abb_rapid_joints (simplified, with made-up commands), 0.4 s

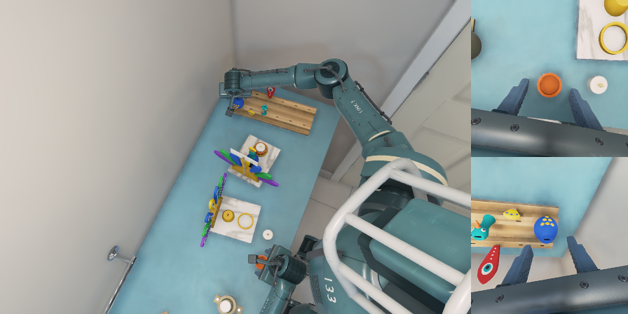R joints 77 49 -101 61 70 -65 88, 569 -472 103, 14 -32 -94, 91 41 0, 55. L joints 27 22 -87 125 8 -102 -94, 247 30 52, 34 -1 -94, -5 -100 -1, 64. Torso joints 488. Base. Camera 253 124 1163, 19 -32 -93, -91 -42 -4
T_ROB_R: MoveAbsJ [77.2,48.6,-101.0,61.3,70.1,-65.4,87.6], v10, fine, tool0;
T_ROB_R: g_MoveTo 55.3;
T_ROB_L: MoveAbsJ [26.5,22.4,-86.7,124.8,7.9,-102.2,-94.0], v10, fine, tool0;
T_ROB_L: g_MoveTo 64.4;
Set_torso [487.8];
Set_base [0.0,0.0,0.0];

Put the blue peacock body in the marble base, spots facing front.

T_ROB_R: MoveAbsJ [73.3,46.5,-100.6,56.9,69.8,-61.7,86.8], v100, fine, tool0;
